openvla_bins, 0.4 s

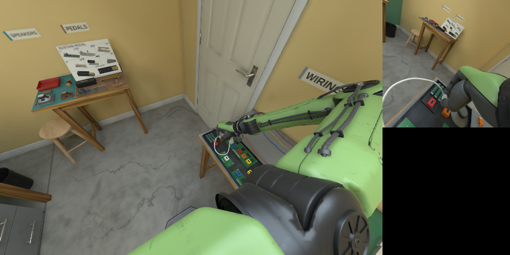R 166 50 730, -8 61 79, -65 -63 42, 2, tips 14 35 124, 15 60 126, 7 45 63, -10 43 56. Base. Head -29 52. Camera 696, 0 -62 -78

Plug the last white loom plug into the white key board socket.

138 159 114 75 86 161 0 127 120 132 126 136 132 128 128 128 128 128 128 128 128 128 128 128
